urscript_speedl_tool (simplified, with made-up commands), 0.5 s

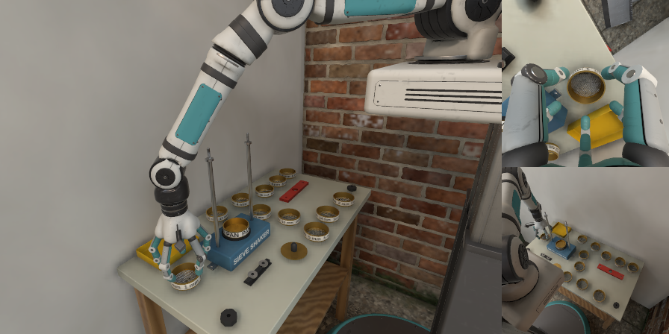R -191 479 573, 0 100 0, -80 0 60, 89, tips 0 -53 147, 50 -16 146, 31 42 147, -31 42 147, -50 -16 146. Base. Camera 543, -2 37 93, 100 4 0

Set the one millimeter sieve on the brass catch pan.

speedl(in_tool([0.001, 0.005, 0.012, 0.01, -0.01, 0.00]), a=5)
rq_move(111)
set_thumb([0.000, 0.000, 0.000])
set_index([0.000, 0.000, 0.000])
set_middle([0.000, 0.000, 0.000])
set_ring([0.000, 0.000, 0.000])
set_little([0.000, 0.000, 0.000])
set_base([0.000, 0.000, 0.000])
